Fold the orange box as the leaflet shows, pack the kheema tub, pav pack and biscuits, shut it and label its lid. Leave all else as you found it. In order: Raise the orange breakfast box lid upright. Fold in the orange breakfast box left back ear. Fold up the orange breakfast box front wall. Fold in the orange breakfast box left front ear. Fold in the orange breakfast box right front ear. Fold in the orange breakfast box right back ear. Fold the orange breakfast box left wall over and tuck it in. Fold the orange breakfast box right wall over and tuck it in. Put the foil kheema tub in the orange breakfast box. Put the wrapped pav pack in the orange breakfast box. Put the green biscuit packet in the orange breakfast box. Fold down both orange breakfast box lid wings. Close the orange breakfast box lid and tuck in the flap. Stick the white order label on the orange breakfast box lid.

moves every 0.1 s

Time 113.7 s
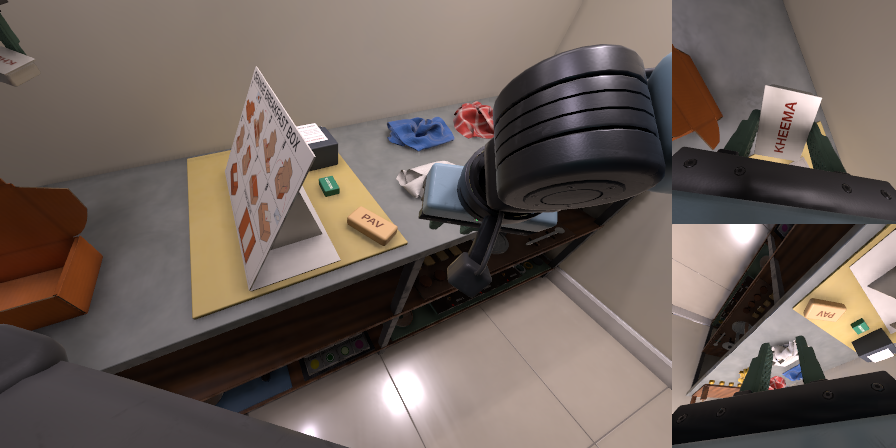C548 R540568315511587548403500523030e604502261 L360537376475595519524487596056e387519298 E513547

B486482572
B487484567
B488486560
B489488552
B491490544
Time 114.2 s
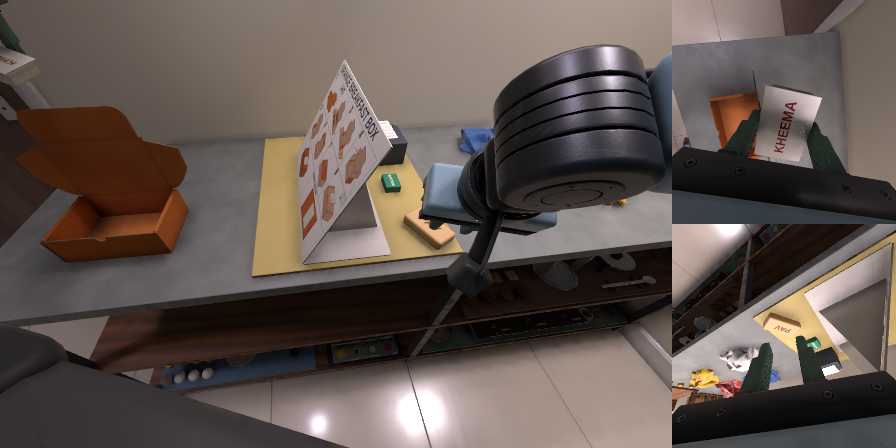C548 R540568315511587549403500523030e604502261 L360536376475595520524487596056e387519298 E513547

B493492535
B495494524
B497497513
hold
hold
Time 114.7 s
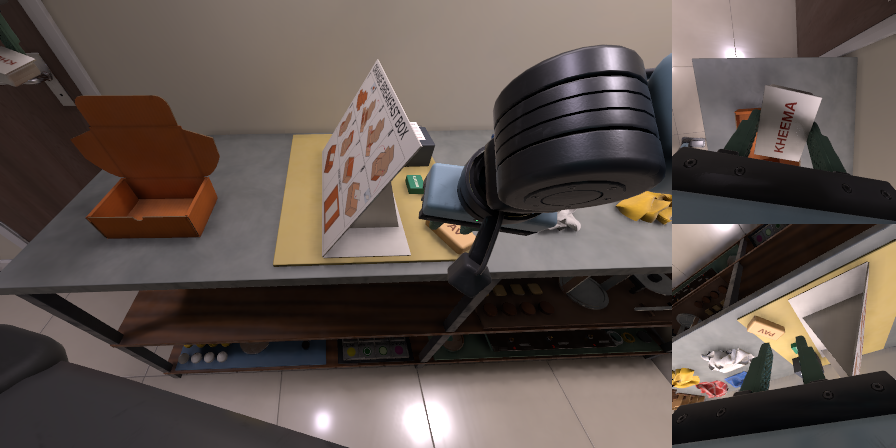C548 R540568315511587549403500523030e604502262 L360536376475595520524487596056e387519298 E513547

hold
hold
hold
hold
hold
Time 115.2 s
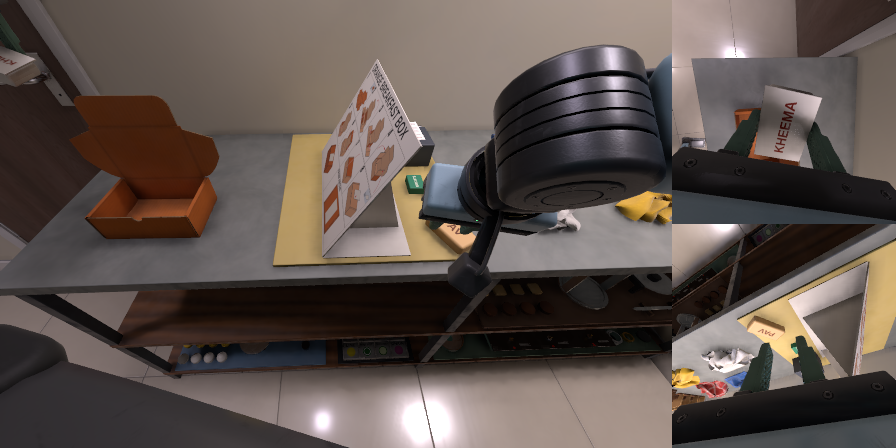C548 R540568315511587549403500523030e604502261 L360536376474595519524487596056e387519298 E513547

L513517494499498497500
L527533488497496495500
L532542484496494494500
L535544483496494493500
L537545482496494493500
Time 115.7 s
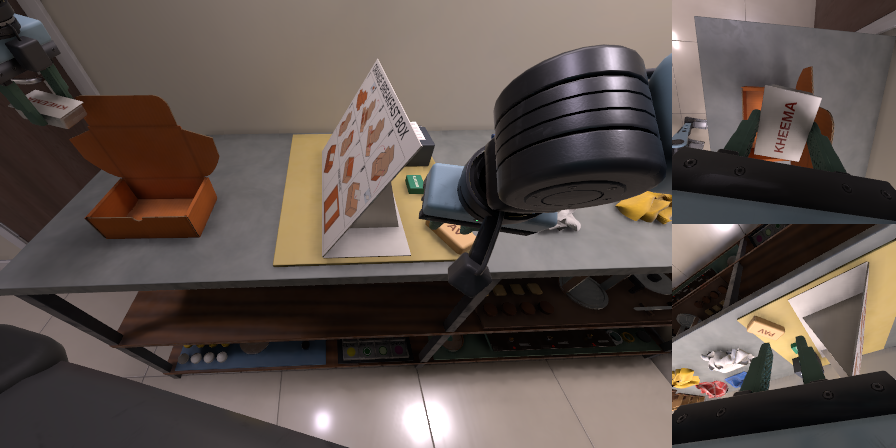C548 R540568315511587549403500523030e604502261 L375556369482598512515490598056e377531292 E513547

L538545483496494492500
L538546483495494492500e489516490
L537546483495494492500
L537545483496494492500
L537545483496494492500
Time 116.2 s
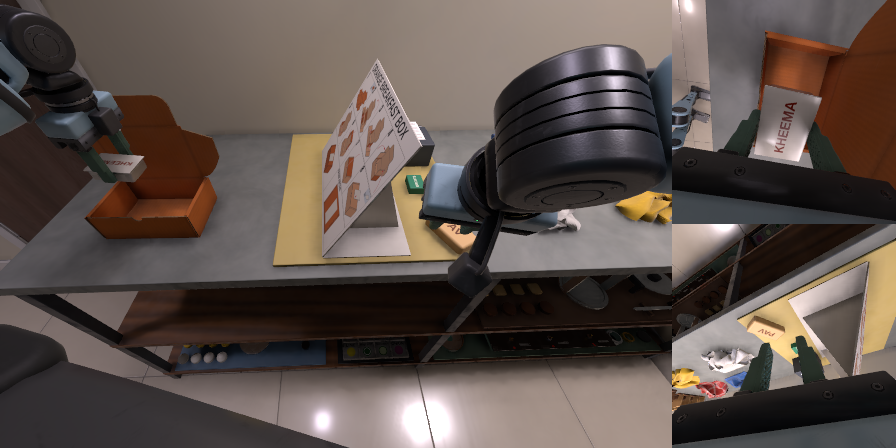C548 R540568315511587549403500523030e604502261 L395580359495600503502497600056e372541287 E513547

L530543492496495494500
L519539504497497496500
L510526508
L504510504
hold
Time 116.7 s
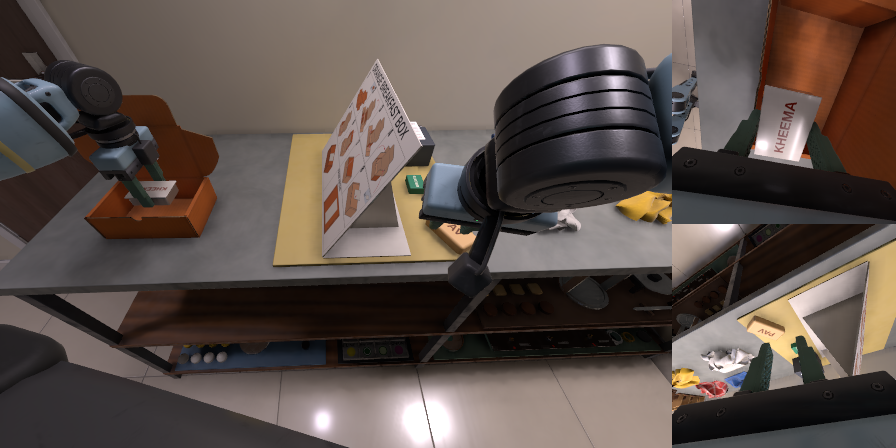C548 R540568315511587549403500523030e604502261 L403594360499600500498500600056e373547289 E513547

hold
hold
L500500500 E511496
E537485
E571470
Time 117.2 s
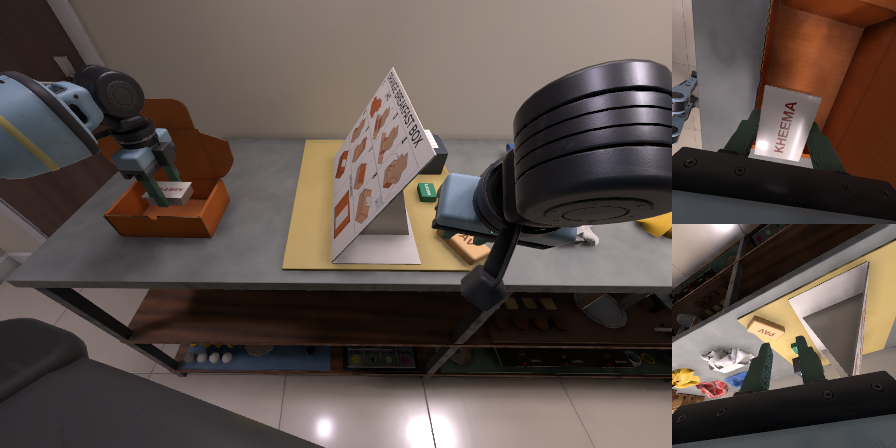C546 R546569311515587547405500531030e606502252 L414595367499600500507500600056e378547299 E518545

E602457
E620449
E623448
E608454
E578467
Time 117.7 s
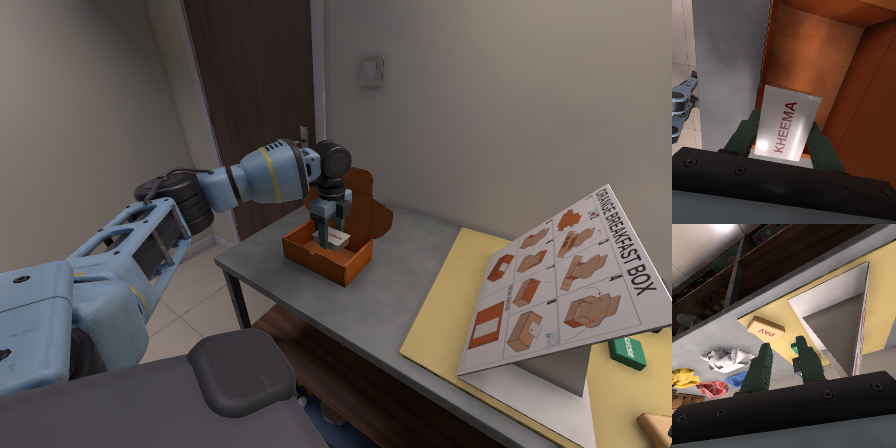C531 R583574269539587530439500579030e599507187 L505599391500600500562500578056e438552355 E553530

hold
hold
hold
hold
hold
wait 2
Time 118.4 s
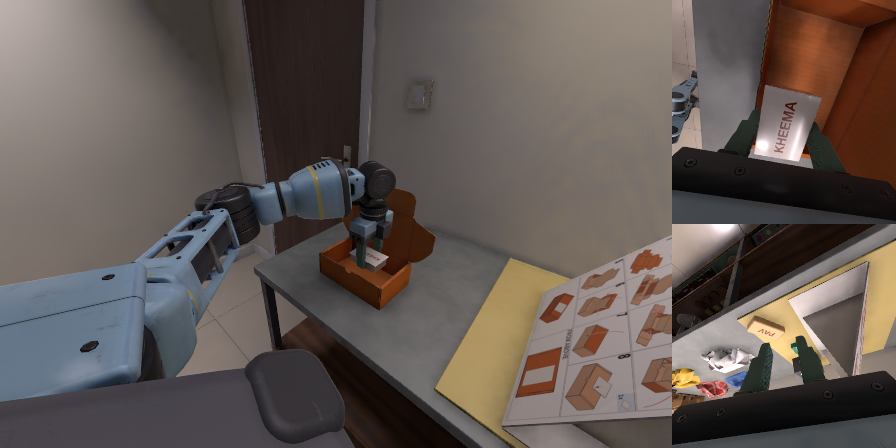C529 R586574260542587526448500585030e594508177 L522600389500600500570500571056e451553360 E559528

L505508506
L510516511500499500500
L509525508
L503530503e504507500
L500532500e499508499
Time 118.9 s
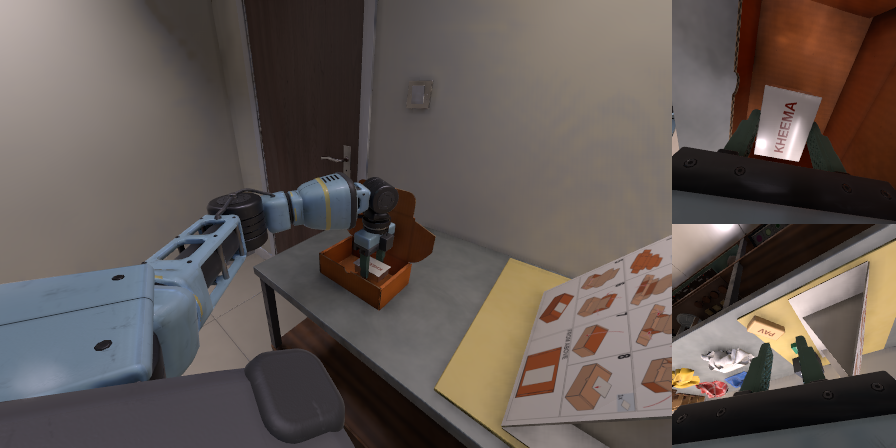C529 R586574260542587526448500585030e594508177 L525612392499600500569500572056e455556360 E559528

L500530500500500499500e501507500
L500524499
L500514500500500500508
L500506500
hold
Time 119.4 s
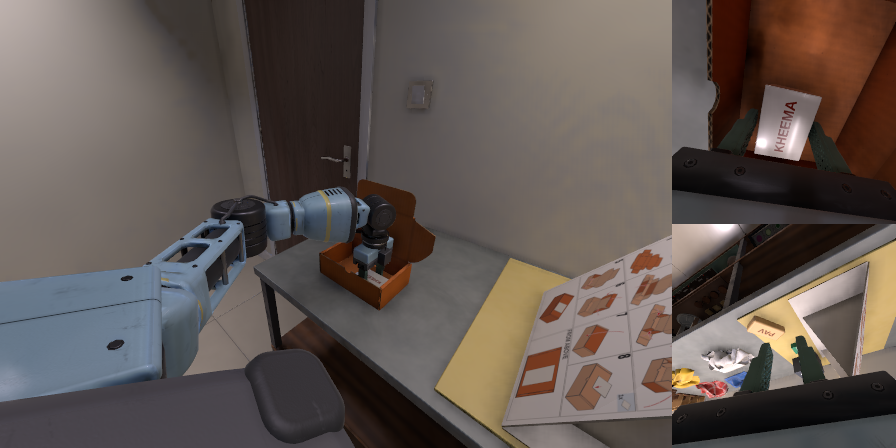C529 R586574260542587526448500585030e594508177 L525621392500600500569500572064e455559360 E559528

L500500500
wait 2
R520487506499491501510e509515488 L500485500
R539475512498482502520e512520480 L500468500
R548473512497479502500 L499457498
R546477512497479502516 L497454495
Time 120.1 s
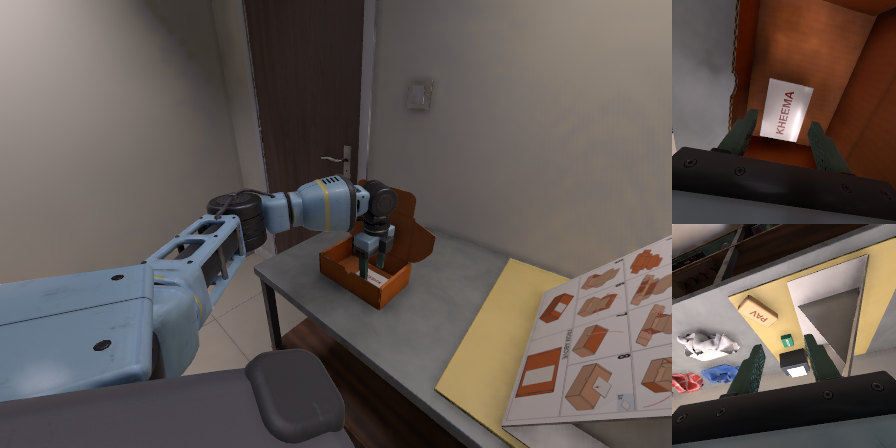C529 R599566264534588532431501572050e597514171 L524610392500600500569500572064e454555361 E559528

R541490511498480501500 L492455490500499499500
R537503508498481501506 L490456486500496498500
R533519503498484501500 L501453486499487492500
R530533501498486501506e508523500 L515449489498478487500
R526545499498487500500e508526499 L523447491497474484500
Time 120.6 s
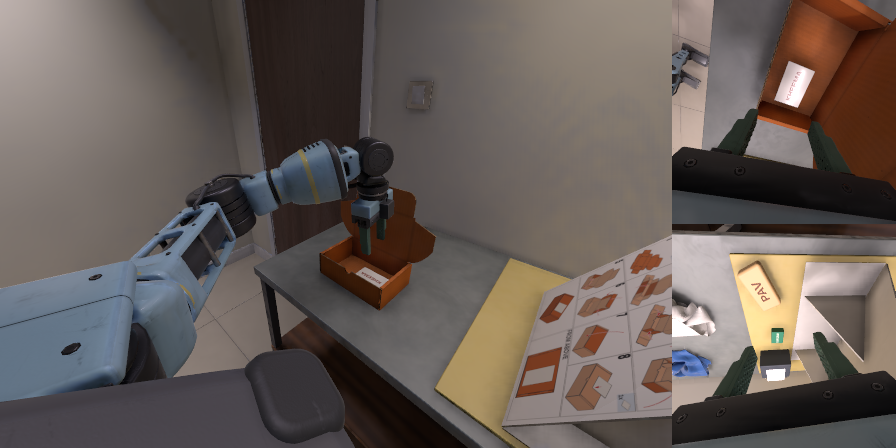C529 R619571268519591537411500546072e601525170 L525584386511599500554494584064e449549360 E559528

R524550498499488500504e508529499 L525445493498473484500
R521552497499490501500e507529501 L525445494498473484500
R517550497499491501500e505526502 L525445494498473483500
R509546498e504524503 L524445495498473483500
R503540499e502518502 L524444495498473483500e513483498
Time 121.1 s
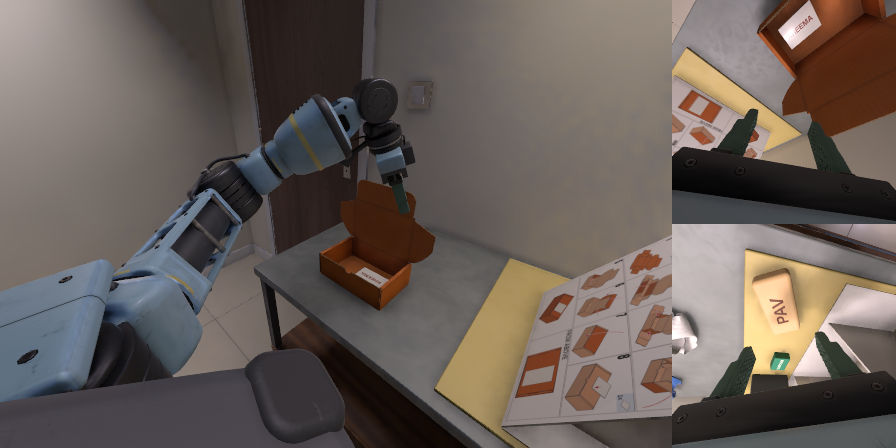C529 R629598267511592538405499530076e605540171 L539553382539592510503488599064e452542360 E559528

R501524500500500499500 L524444495498473483500e515481498
R500508500 L523444495498473484500e519481497
L523444496498473484500e520479495
L521448496498475484500
L513468497499484490500
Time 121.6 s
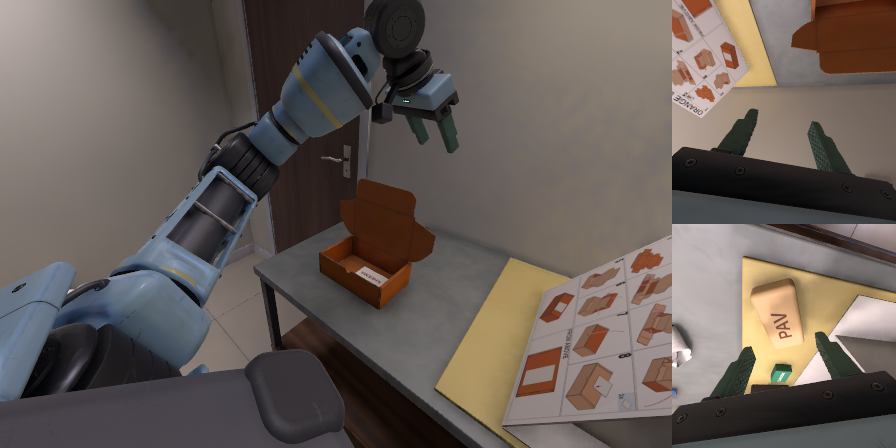C529 R629604267512592538405500530076e605542171 L551523380555578531452498588064e462530358 E559528

L504489499
L500500502
hold
E498500
E485501
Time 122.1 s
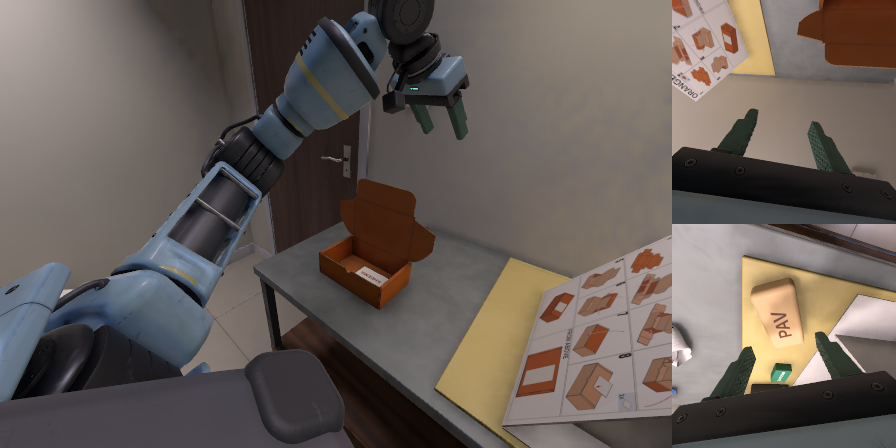C529 R629604267512592538404500530076e605541171 L552520380555576534448500585064e464529357 E559528

E461504
E429507
E398510
E372512
E355513
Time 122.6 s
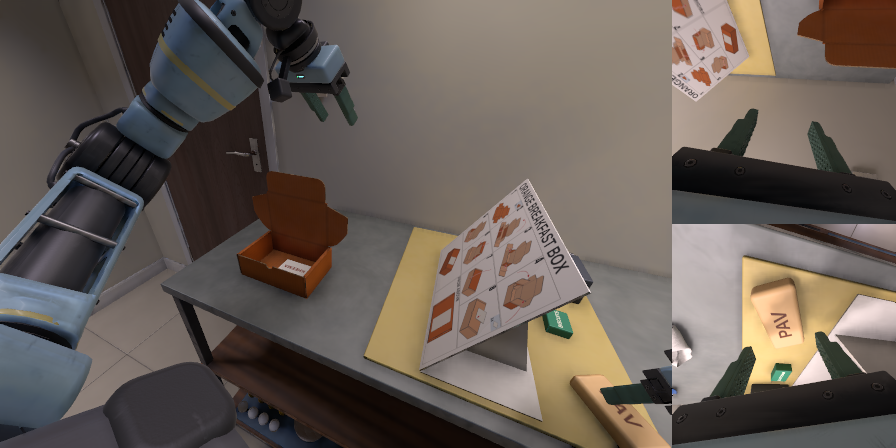C531 R605603314496592540400500490076e620541216 L490519388538576552419500559064e418528334 E536530

E347514
E350514
E362513
E384511
E413508
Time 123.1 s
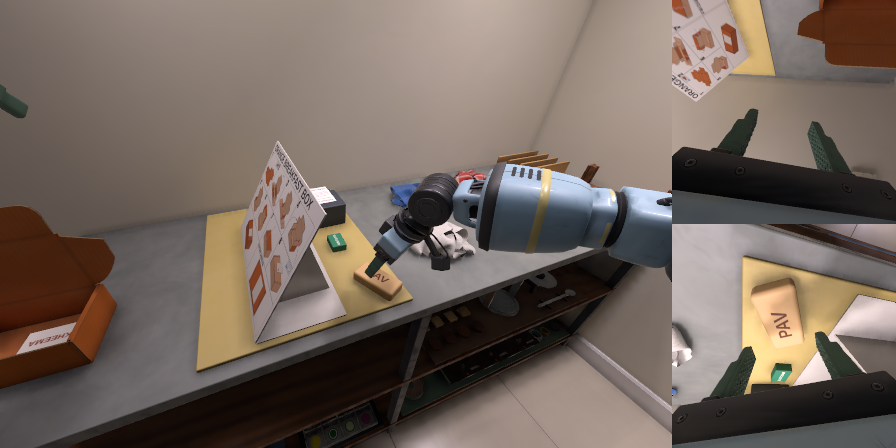C535 R516602364470592526436500423076e596539305 L382518336490576564401500485064e369527246 E491534

E448505
hold
hold
hold
hold
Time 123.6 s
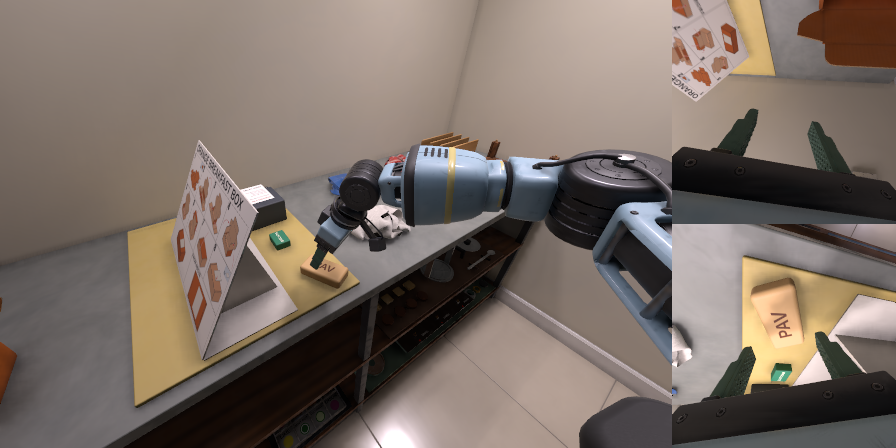C536 R492601364466592520451500413076e581539321 L365517313479576561406500467064e369526222 E481535

hold
hold
R499512500500499500500
R498525499500498500500
R499529499
R500524500500500500497
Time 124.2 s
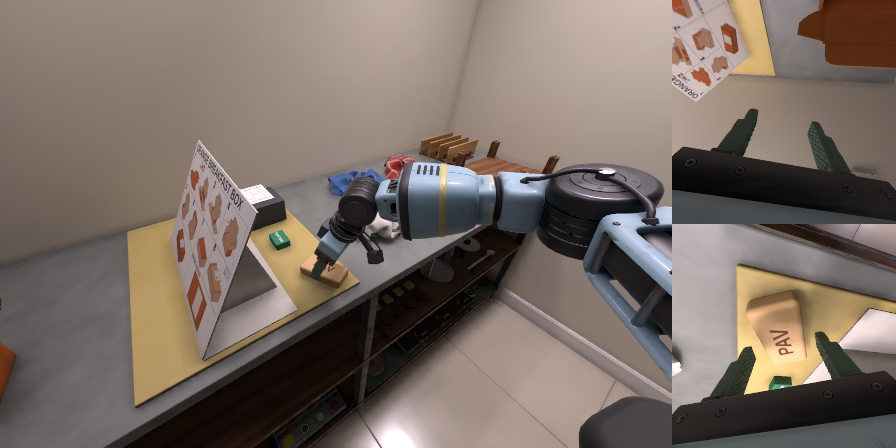C536 R492611364465592519452500412076e580543321 L365517313479576561406500467064e369526222 E481535

R500519500500500500500
R500513500500500500497
R500507500
R500502500500500500497
hold
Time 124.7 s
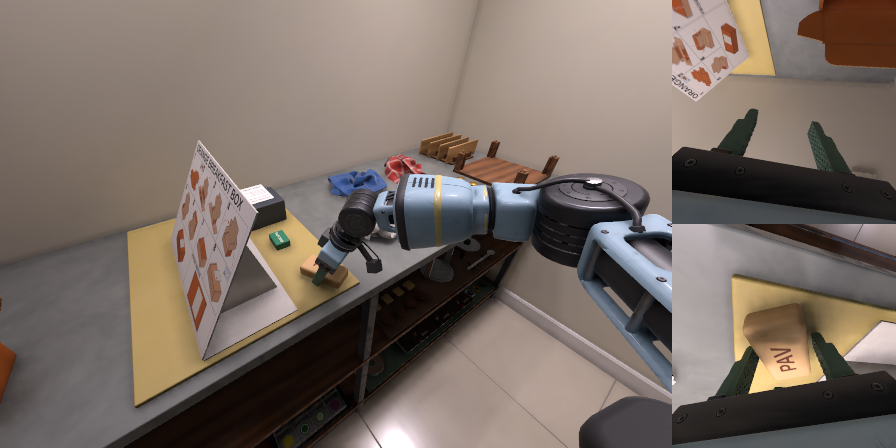C536 R492616364465592519452500412067e579547321 L365517313479576561406500467064e369526222 E481535

R500500500500500500497
hold
R500500500500500500497
hold
R500500499500500500497
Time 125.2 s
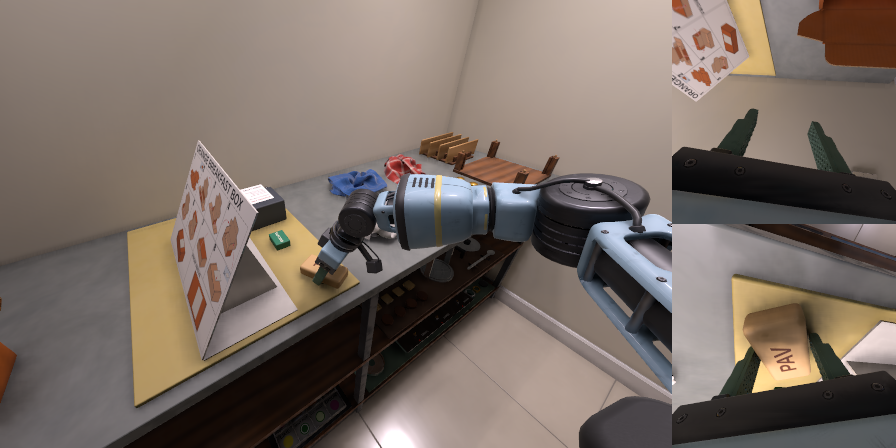C536 R492616364465592519452500412058e579547321 L365517313479576561406500467064e369526222 E481535

hold
R500500500500500500497
Re499497500
R500500500500500500497
hold
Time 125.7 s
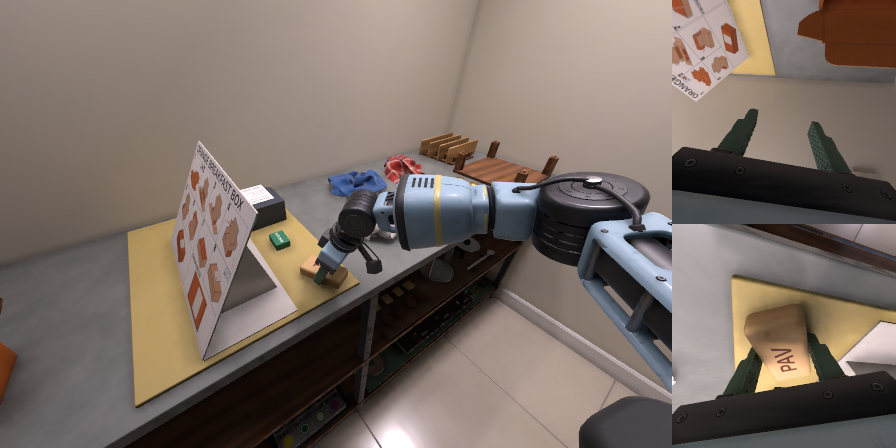C536 R492616364465592519452500412055e579546321 L365517313479576561406500467064e369526222 E481535

hold
hold
R500488500
R500474501
R499460501
R499454498e504476497
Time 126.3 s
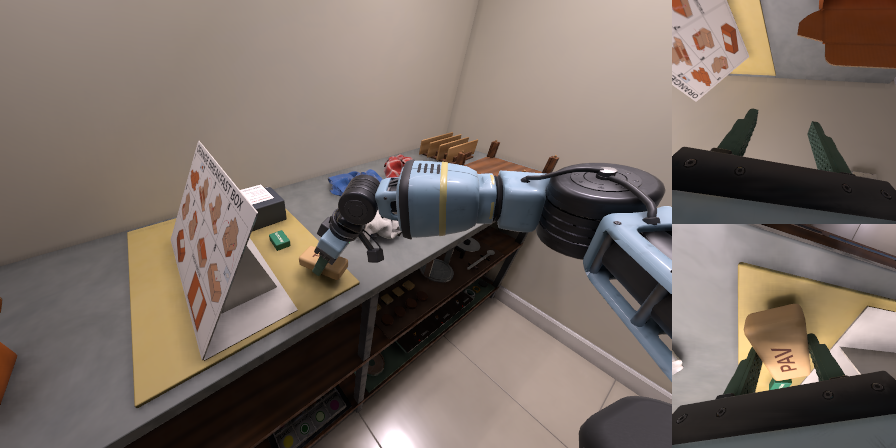C536 R492606364465592519452500412055e580542321 L365517313479576561406500467064e369526222 E481535

R499456490500502501500
R498466479500504501500
R497481463500507500500
R495492449500509500500e504484496
R494499442499510500500e500486497
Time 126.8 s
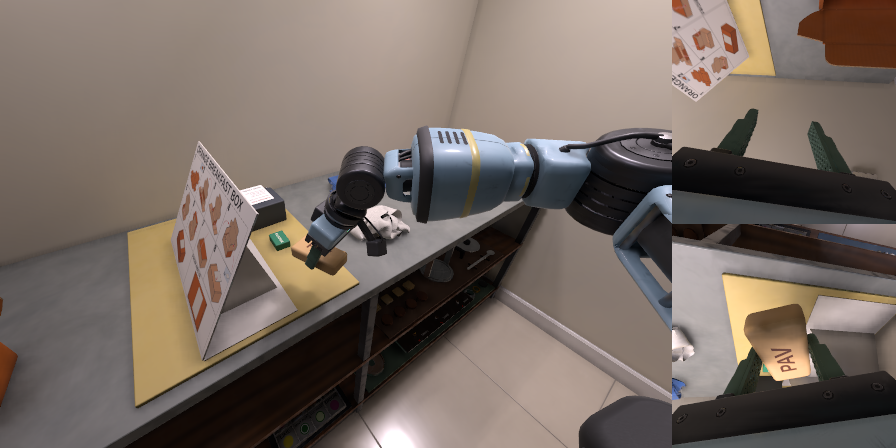C536 R490591349467592523444500417055e584532319 L365518313479576561406500467064e369527222 E481535

R494500441499511500500e495486498
R494499440500511500500
R495500440500511500500
R494500440499512500500
R495500445499511500500e470487500
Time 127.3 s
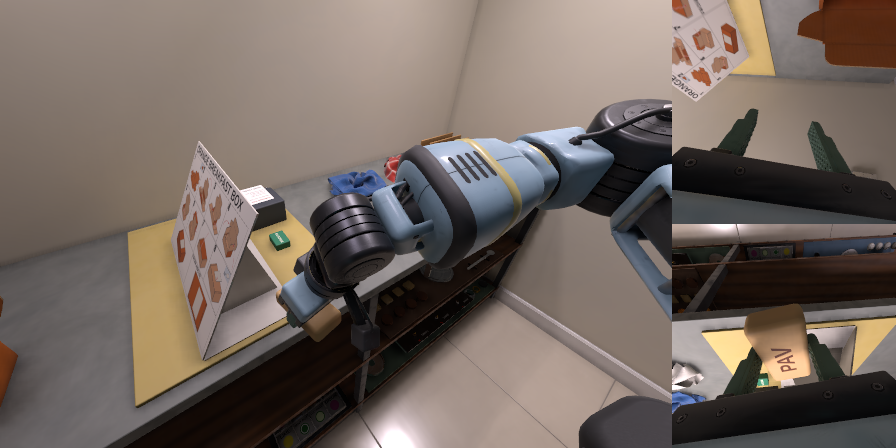C536 R488591316472592529428500431055e577525319 L365518313479576561406500467064e369527222 E481535

R497500466499507500500
R499500489
hold
hold
hold
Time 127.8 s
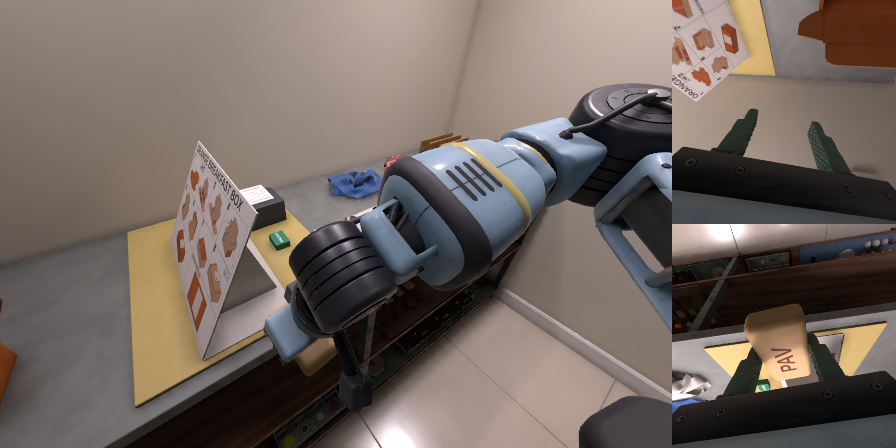C536 R487591307474592530424500435055e572522318 L365518313479576561406500467064e369526222 E481535

hold
B500501501
B501504504
B502509508
B503514512
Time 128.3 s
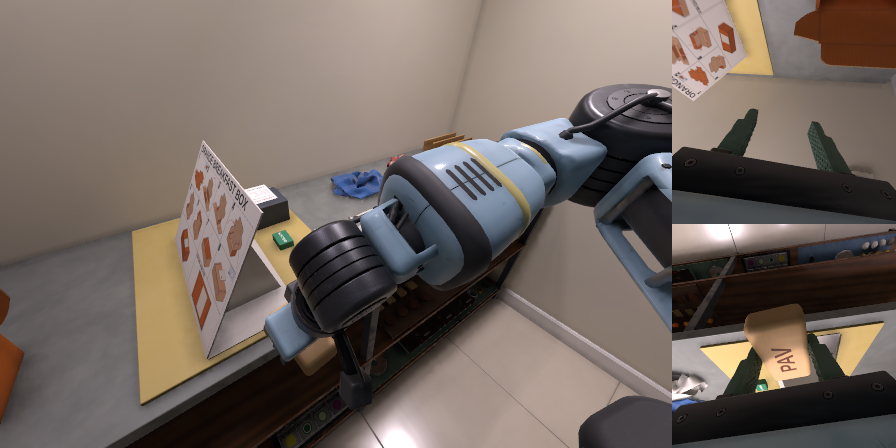C536 R487591307474592530424500435055e571523318 L365517313478576561406500467064e368526222 E481535

B503518516
B504522520
B505526524
B506530527
B506532529
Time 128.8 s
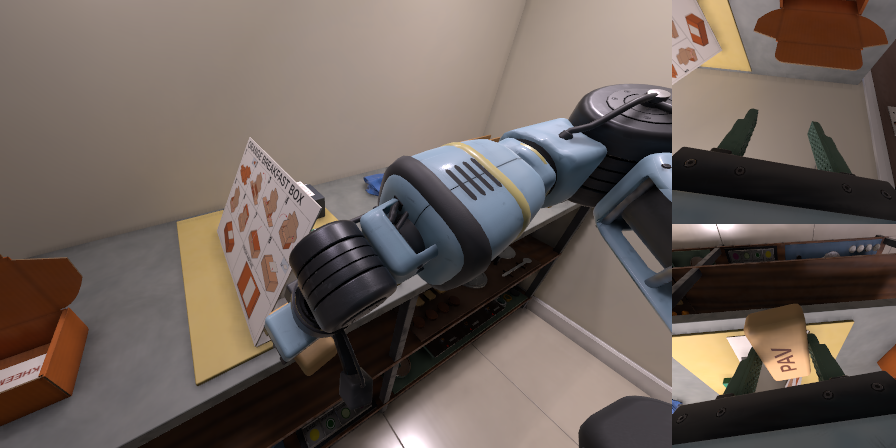C536 R487591307474592530424500435055e571523318 L365517313479576561406500467064e368526222 E481535

B506534531
B506536532
B506537533
B506537534
B506537534
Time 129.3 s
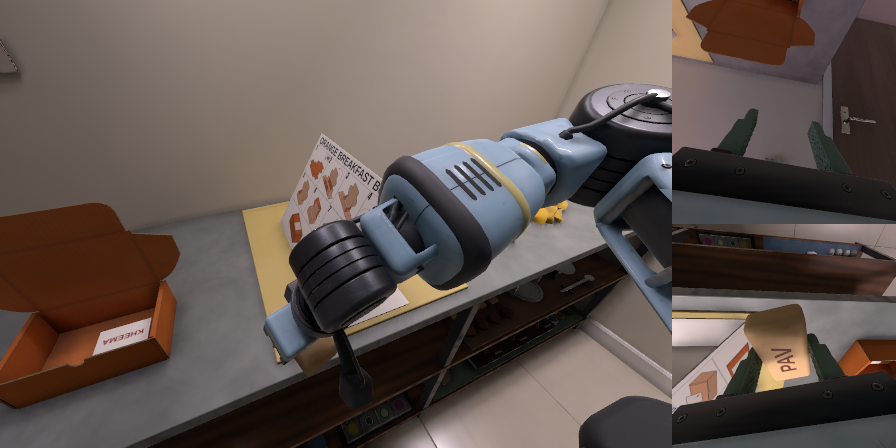C536 R487591307474592530424500435055e572523318 L365518313479576561406500467064e369526222 E481535

B506536533
B506535532
B506533530
B506530527
B505527525
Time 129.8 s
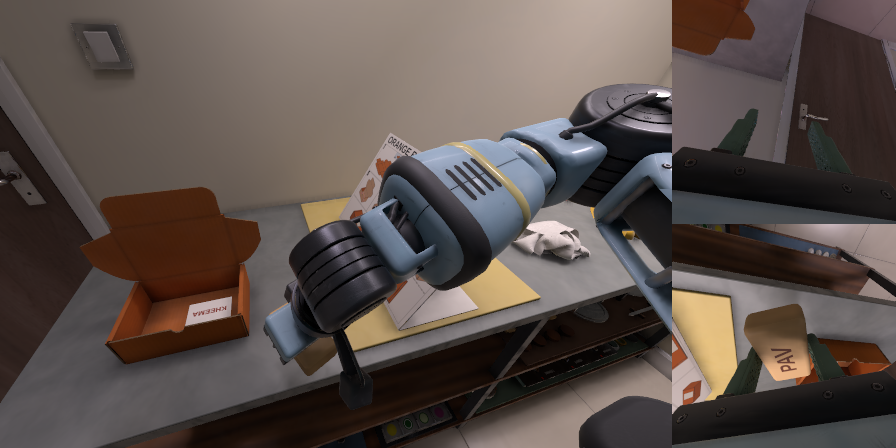C536 R487591307475592530424500435055e572523319 L365518313479576561405500467064e369526222 E481535

B504524522
B504520518
B503515514
B502511510
B501506506
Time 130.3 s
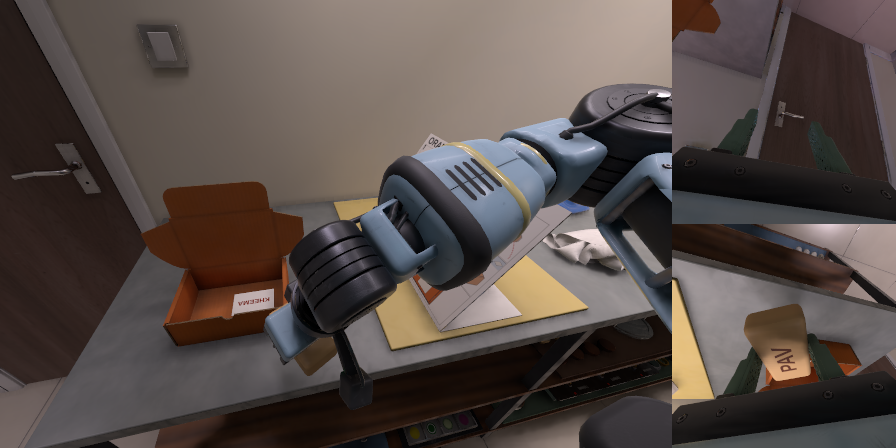C536 R487591307475592530424500435055e572523318 L365518313479576561405500467064e369526222 E481535

hold
R501500500
hold
hold
hold
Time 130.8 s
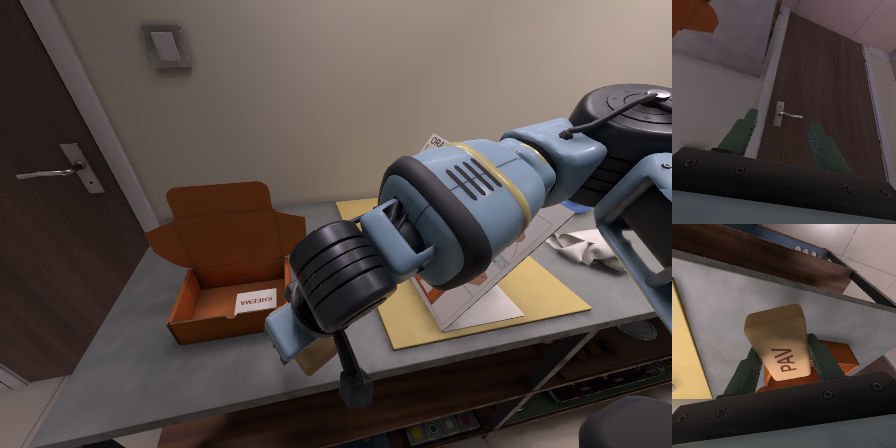C536 R487591307474592530424500435055e572523318 L365518313479576561406500467064e369526222 E481535

R477500512500507500500
R455501525500513500500
R446501529500515500500
R446500529501516500500e445502494
R447500529501516500500e443504490
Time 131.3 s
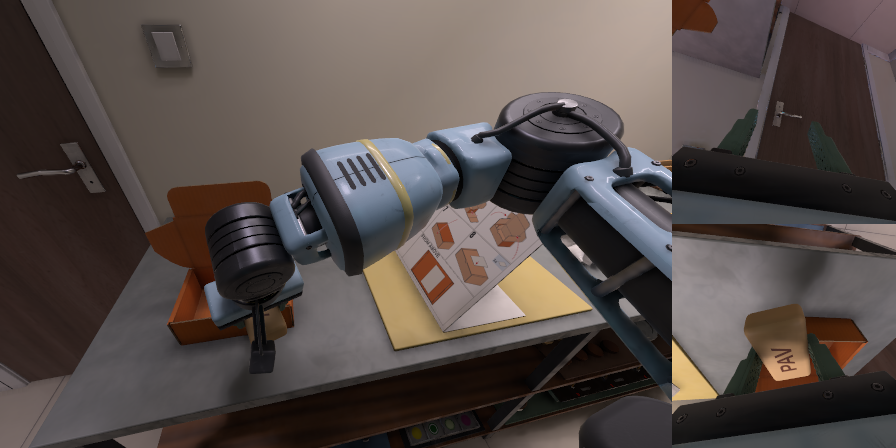C536 R466592319482592535412500453055e550524318 L365518313479576561406500467064e369526222 E481535

R447500529501516501500e444509487
R450501527500515501500e447514485
R454501525500513501500e451514482
R461506525501511501500
R471515526501508500500
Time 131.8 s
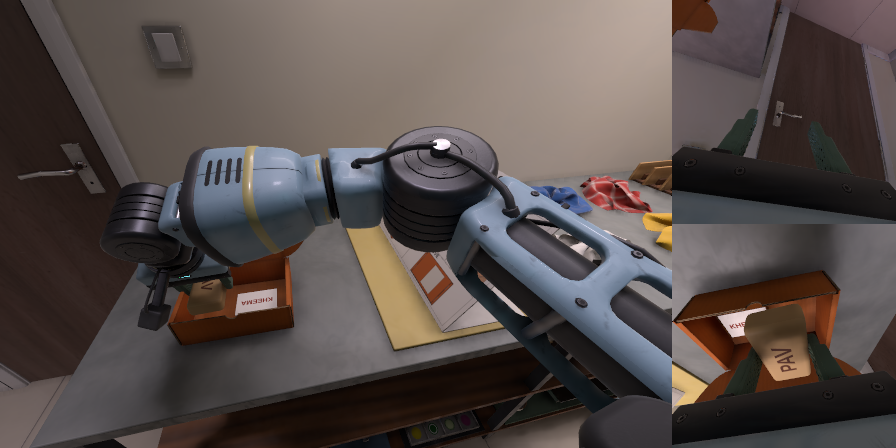C536 R440594333491592538402500478055e522532309 L365518313479576561406500467064e369527222 E481535

R483515520501504500500
R494507510
hold
hold
R499502501
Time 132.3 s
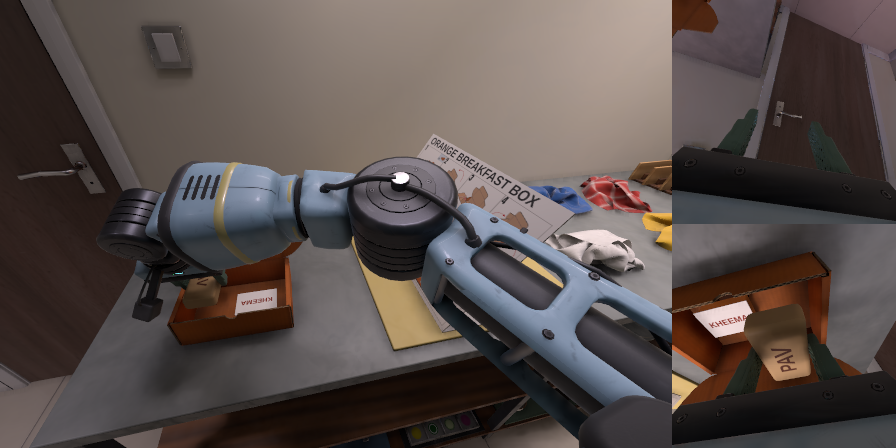C536 R436597338493592539402500481055e516537307 L365518313479576561406500467064e368527222 E481535

R496511504
R494520506
R495526505
R498530502
R500531500e498516499
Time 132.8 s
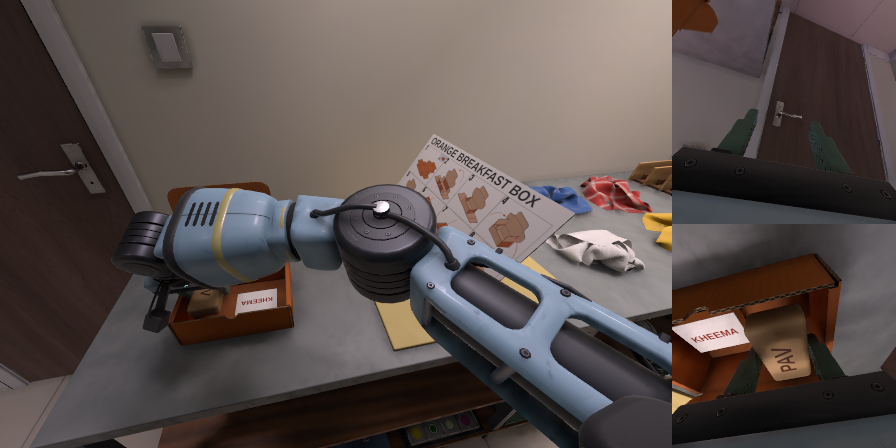C536 R434609340493592539402500481055e513545305 L365518313479576561406500467064e369527222 E481535

R501529500e498514499
R500521499e498509498
R500513500500500500508
R500506500
R500503500
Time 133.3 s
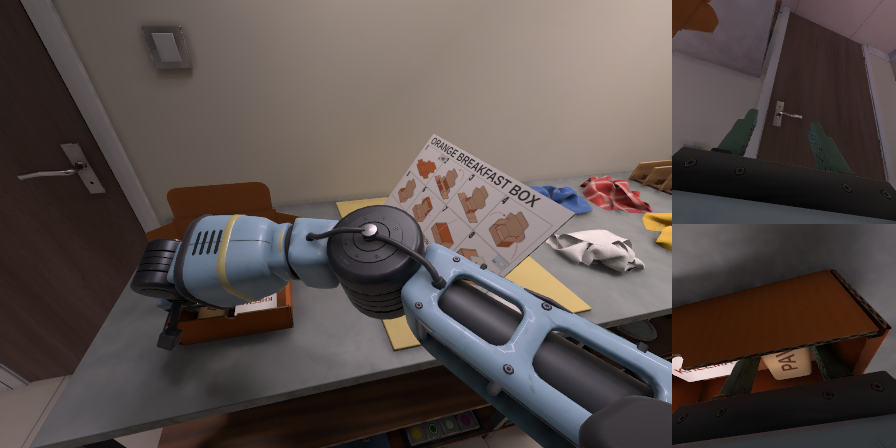C536 R434619340493592539402500481063e512549304 L365518313479576561406500467064e369527222 E481535

hold
hold
hold
R500484500
R500467499
R500455497
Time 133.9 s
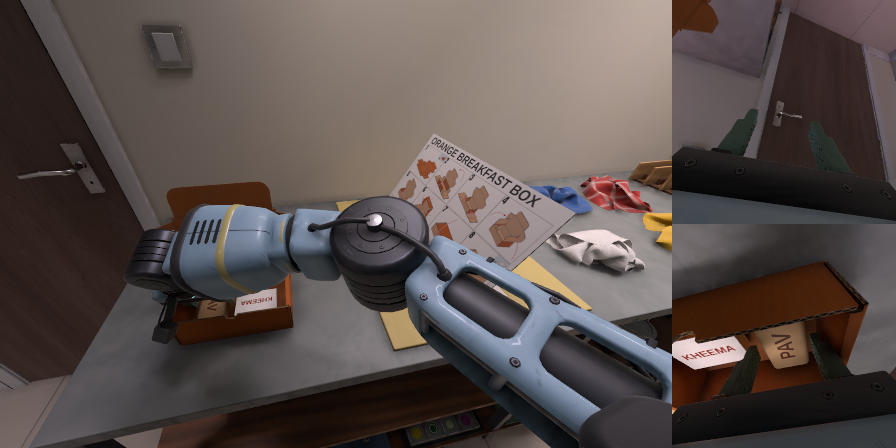C536 R434612340493592539402500482063e513545305 L365518313479576561406500467064e369527222 E481535

R502452494
R508454489500499500500e514468506
R515461486500496500500e522468510
R530468496499491500500e537473518
R543472509499486499503e553478523
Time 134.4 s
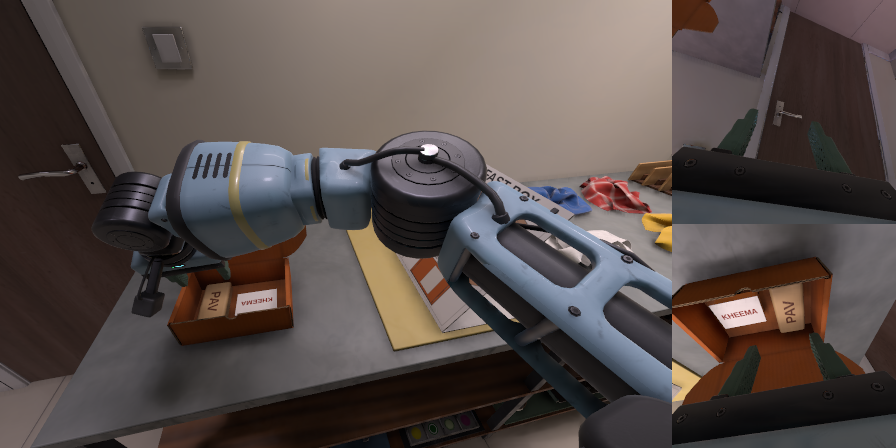C536 R441589336490592539403500475063e524530310 L365518313479576561406500467064e369527222 E481535

R550476517499484499500e560484522
R551475519499483499500e562485517
R552477518499483499500
R551475518499484499500
R552477518499484499500
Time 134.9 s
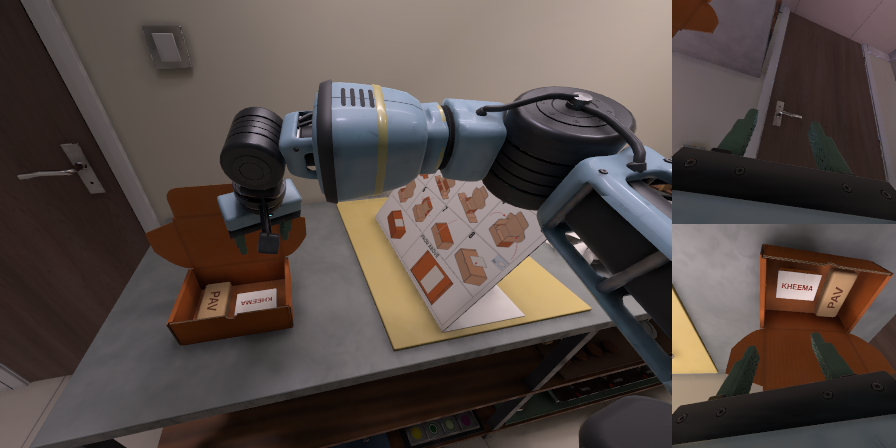C536 R469575346480592533416501446066e557523319 L365518313479576561406500467064e368527222 E481535

R551476518500483499504e555497499
R551476518500483499500e552497495
R551476517499484499500e547500493
R551476518499484499500e543503492
R551476518500483499500e539502490
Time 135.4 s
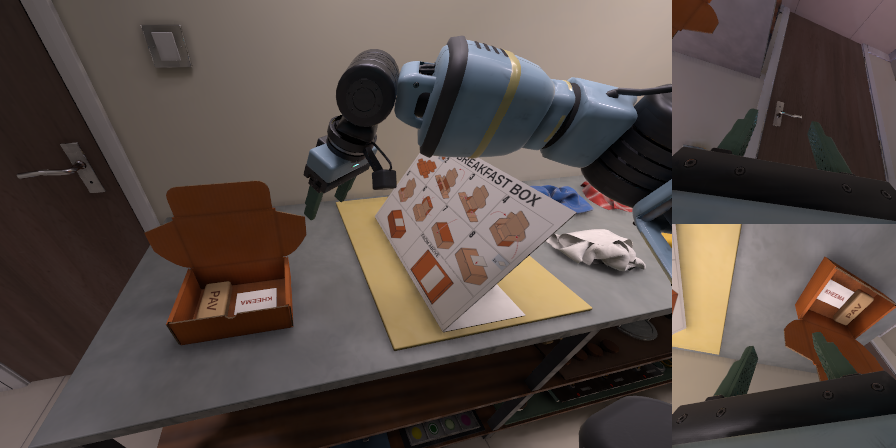C536 R497561355472593525437501423070e585523316 L365518313479576561405500467064e369526222 E481535

R551476518500483499500
R552476517499483499504
R552476517499483499500
R551477518500484499500
R551476518500484499500e512497493
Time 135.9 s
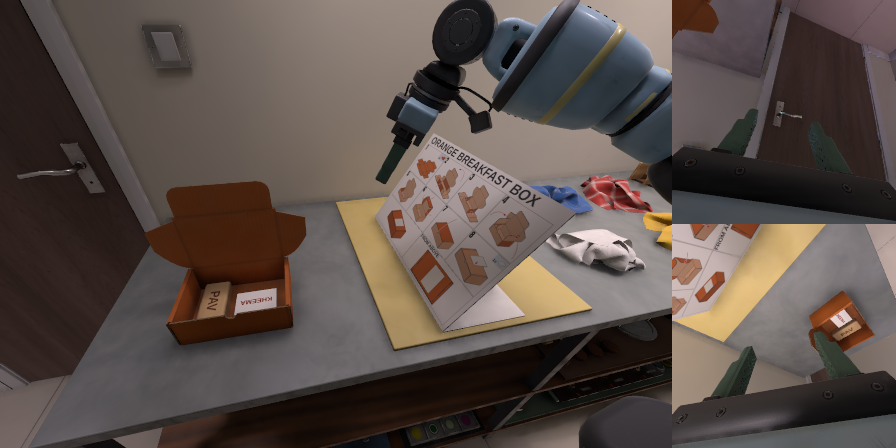C536 R525548365466593514464501407074e600525311 L365518313479576561406500467064e369526222 E481535

R552476517500483499500e507492494
R552475517500483499500
R548478516500484499503
R529486510500490499500
hold
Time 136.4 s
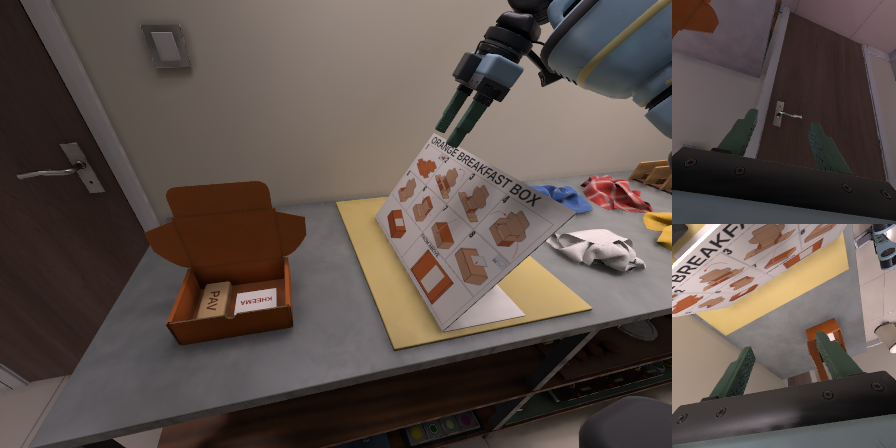C536 R550536374464593504491500400077e600521310 L365517313479576561406500467064e369526222 E481535

R500500500
hold
hold
hold
B501498499
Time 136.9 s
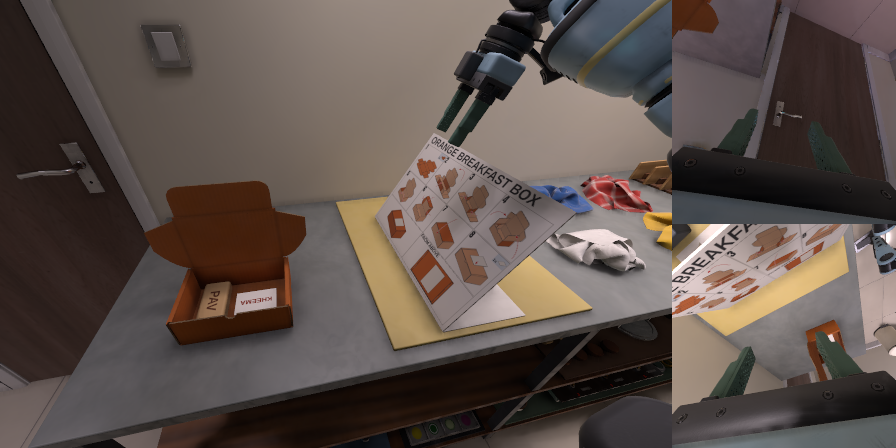C536 R550536374465594504491501400077e600521310 L365517313479576561406500467064e369526222 E481535

B504493495
R500501501 B508485489
B513478483
B516473480
B518469477
